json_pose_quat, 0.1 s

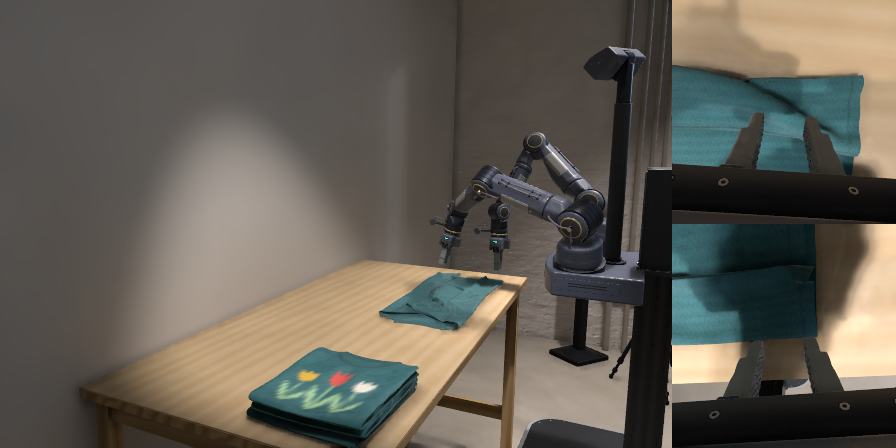R 391 -165 72, -4 7 -100, 0 -100 -7, 36. L 598 -97 88, 25 4 -97, -1 -100 -4, 36. Base. Camera -118 2117 604, 48 -87 -16, -88 -48 0
{"right": {"position": [0.391, -0.165, 0.072], "rotation": [0.035, -0.999, -0.001, 0.018], "gripper": 0.036}, "left": {"position": [0.598, -0.097, 0.088], "rotation": [0.018, -0.992, 0.005, -0.124], "gripper": 0.036}, "base": [0.000, 0.000, 0.000]}

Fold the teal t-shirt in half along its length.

{"left": {"position": [0.608, -0.125, 0.081], "rotation": [0.024, -0.990, 0.006, -0.138], "gripper": 0.035}}
